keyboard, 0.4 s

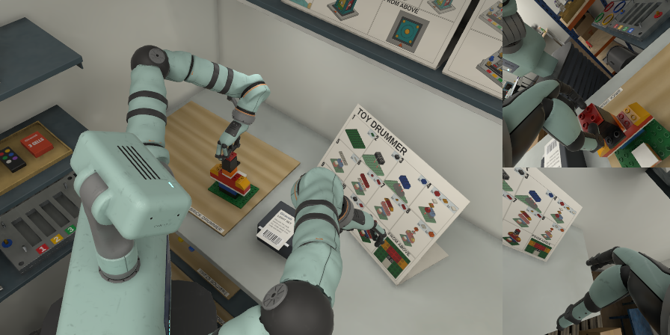R 216 815 564, 0 100 0, 100 0 10, 81, tips 13 -10 103, 18 89 104, 3 90 105. L -55 968 958, 0 100 0, 60 0 80, 17, tips 14 -18 91, 14 -58 92, 5 -38 53. Base. Camera 1140, 1 73 69, 100 -1 0

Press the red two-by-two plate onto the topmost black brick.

L> d1 r4 z9 thumb -1 4 0 index -1 -7 0 middle 0 0 4
